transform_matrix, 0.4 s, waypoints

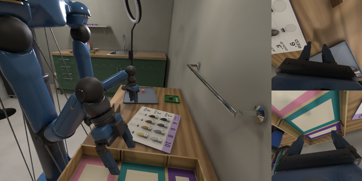R 462 -316 189, 44 -12 -89, 25 97 0, 94. L 398 289 68, 12 2 -99, -76 64 -8, 38. Base. Camera 539 -617 540, -13 91 -39, 99 15 2
right matrix: -0.863 0.255 0.437 0.462 0.225 0.967 -0.118 -0.316 -0.453 -0.004 -0.892 0.189; gripper: 0.094
left matrix: -0.636 -0.763 0.116 0.398 -0.766 0.642 0.018 0.289 -0.088 -0.077 -0.993 0.068; gripper: 0.038
base: 0.000 0.000 0.000

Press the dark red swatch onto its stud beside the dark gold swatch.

right matrix: -0.863 0.255 0.437 0.462 0.225 0.967 -0.119 -0.316 -0.453 -0.004 -0.891 0.189
left matrix: -0.189 -0.978 0.090 0.349 -0.978 0.195 0.069 0.423 -0.085 -0.075 -0.994 0.068
